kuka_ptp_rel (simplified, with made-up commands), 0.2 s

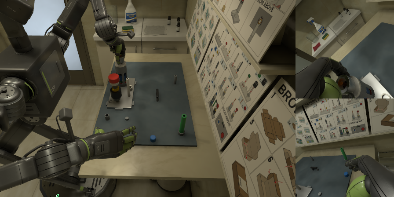R joints 74 98 -67 118 -48 41 -154, 402 -280 180, -1 82 -57, 100 1 -1, 96, tips 15 -12 123, 21 106 124, 4 106 125, -13 107 122, -28 104 102. L joints 144 23 -122 117 118 -101 154, 359 169 181, -1 0 -100, -14 -99 0, 37, tips 15 -18 125, 24 -70 126, 6 -71 126, -10 -40 66, -21 -39 59. Torso joints 342. Base. Camera 518 -675 674, -2 74 -67, 100 2 0

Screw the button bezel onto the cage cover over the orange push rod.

R: PTP_REL {A1 0.09, A2 0.02, A3 0.17, A4 0.03, A5 -0.05, A6 0.16, A7 0.22}
L: PTP_REL {A1 1.10, A2 3.72, A3 2.42, A4 6.39, A5 -7.95, A6 3.28, A7 -11.21}
L: GRIP(20.0)
L: SET_thumb({thumb_x 1.2, thumb_y -8.8, thumb_z -1.0})
L: SET_index({index_x -0.6, index_y -0.9, index_z -0.8})
L: SET_middle({middle_x 0.1, middle_y -0.8, middle_z -0.5})
L: SET_ring({ring_x 0.0, ring_y 0.1, ring_z -1.7})
L: SET_little({little_x -0.2, little_y 0.4, little_z -1.9})
SET_torso({t1 -1.1})
